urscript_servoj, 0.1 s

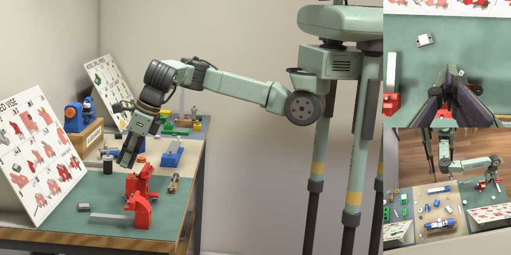R joints 30 100 -82 102 -99 94 84, 770 164 916, 34 -9 -94, -23 -97 1, 0. Torso joints 619. Base. Camera 836 1540 1355, -17 -96 -24, -99 16 4
servoj([0.5244, 1.7410, -1.4298, 1.7797, -1.7321, 1.6488, 1.4737])
rq_move(255)
set_torso([0.619])
set_base([0.000, 0.000, 0.0000])

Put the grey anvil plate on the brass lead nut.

servoj([0.4378, 1.7182, -1.4543, 1.5706, -1.6962, 1.6317, 1.2834])
rq_move(170)
set_base([0.000, 0.000, 0.0003])
